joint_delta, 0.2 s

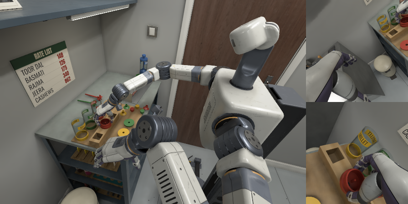R joints 78 22 -91 79 59 -51 37, 655 -13 926, 0 0 -100, 87 50 0, 55, tips 15 10 125, 24 80 126, 6 81 126, -10 41 66, -22 39 60. L joints 116 88 -92 140 -100 82 -127, 400 310 1142, 0 0 -100, -100 0 0, 96, tips 15 12 123, 21 -106 124, 4 -106 125, -13 -107 122, -28 -104 102. Torso joints 736. Base. Camera 265 548 1589, 15 -78 -61, -97 -25 7

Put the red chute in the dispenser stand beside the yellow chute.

R501500500501501499500483t501518498i499493499m500491498r500500498l501501498
